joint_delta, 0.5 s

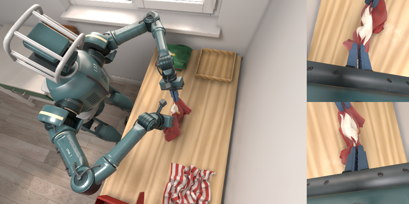R joints 101 36 -99 104 -89 52 -20, 507 -30 209, 31 47 -83, 95 -8 31, 3. L joints 94 43 -89 106 -92 62 -23, 505 78 208, 31 -41 -86, -95 -9 -30, 5. Torso joints 358. Base. Camera 627 -311 1045, -25 37 -89, 94 29 -14

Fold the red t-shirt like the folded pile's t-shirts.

R445448469373419411462499 L442447483370417408438498 B500500500
